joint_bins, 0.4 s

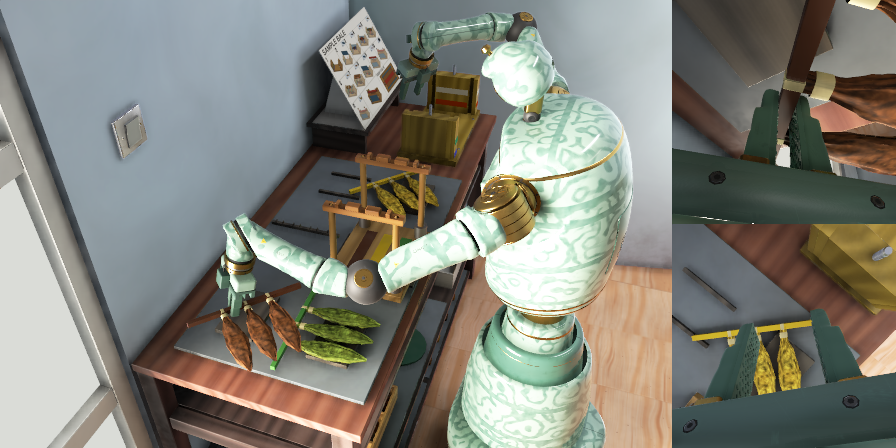R joints 139 59 -113 111 127 -111 119, 511 -334 294, 29 -20 -94, -57 -82 0, 42. L joints 71 42 -37 58 81 -115 -89, 632 487 98, 15 18 -97, -78 62 -1, 11. Torso joints 258. Base. Camera -100 1333 1156, 37 -70 -60, -90 -44 -5

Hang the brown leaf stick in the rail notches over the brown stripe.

127 128 128 127 128 128 127 98 129 127 128 126 127 129 127 1 128 67 122 169
